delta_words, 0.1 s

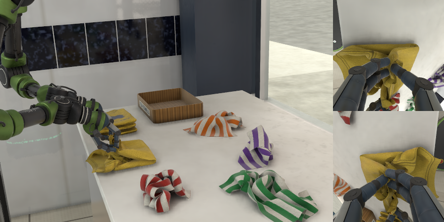R -216 560 1377, 42 88 23, -87 46 -18, 0, tips 0 -9 145, 12 3 146, -12 3 146. L -251 561 1491, 48 88 5, 82 -46 34, 0, tips 0 12 147, 12 -5 147, -12 -4 147. Base. Camera 644, -2 30 95, 100 5 0

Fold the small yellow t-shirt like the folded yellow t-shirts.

R left 17 down 15 near 7 tipaway 0t500524486i500483491m500482490 L left 18 down 15 near 6 tipaway 0t500472484i500519490m500520489
